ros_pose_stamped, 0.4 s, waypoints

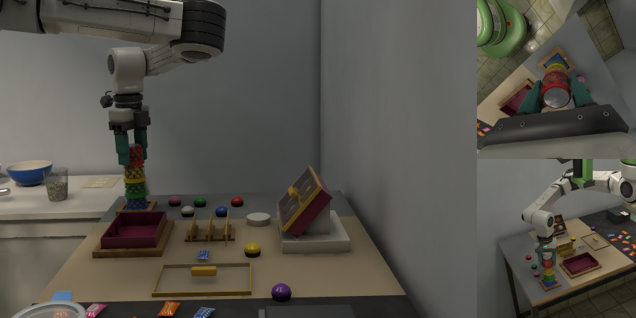R 497 337 134, 0 0 -100, 49 87 0, 53. Base. Camera 763 -892 403, -1 97 -22, 100 0 -3
pose: {position: {x: 0.4975, y: 0.3367, z: 0.1344}, orientation: {x: 0.253, y: 0.967, z: 0.000, w: 0.001}}
gripper: {position: 0.0528}
base: {forward: 0.0000, left: 0.0000, turn_left: 0.000}

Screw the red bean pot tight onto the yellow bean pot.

pose: {position: {x: 0.4974, y: 0.3367, z: 0.1329}, orientation: {x: 0.635, y: 0.773, z: 0.003, w: 0.000}}
gripper: {position: 0.0433}
base: {forward: 0.0001, left: 0.0000, turn_left: 0.000}
